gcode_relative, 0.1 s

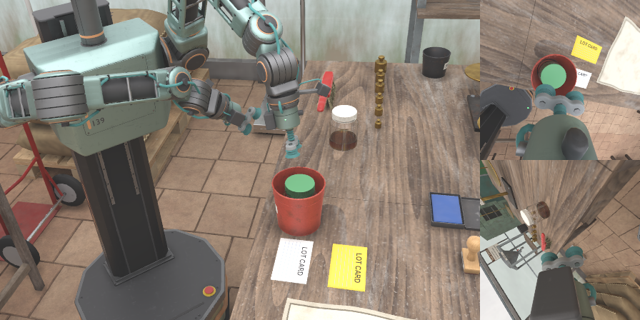R 358 275 1014, 6 77 -64, -5 -63 -77, 40. L 587 240 1061, 28 -1 -96, 73 -65 22, 40. Camera 1348 -309 1711, -72 39 -58, 52 85 -8

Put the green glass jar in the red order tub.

T2 G91 G1 X-5.5 Y-0.2 Z10.8 A0.0 B-4.7 C0.0 S40.0
